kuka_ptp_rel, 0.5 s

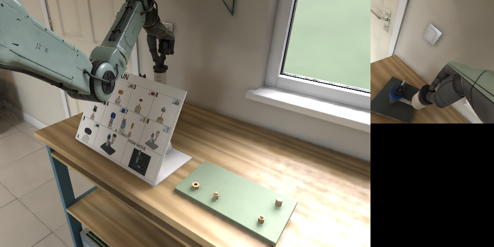R joints -29 47 76 -8 -85 11, 751 357 263, 3 1 -100, 96 28 3, 0, tips 19 46 148, 21 73 150, 8 54 76, -13 52 68. Torso joints 692. Camera 85 -442 565, 62 61 -49, 71 -71 2

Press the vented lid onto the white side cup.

PTP_REL {A1 -0.33, A2 -2.15, A3 1.86, A4 -0.72, A5 1.94, A6 0.20}
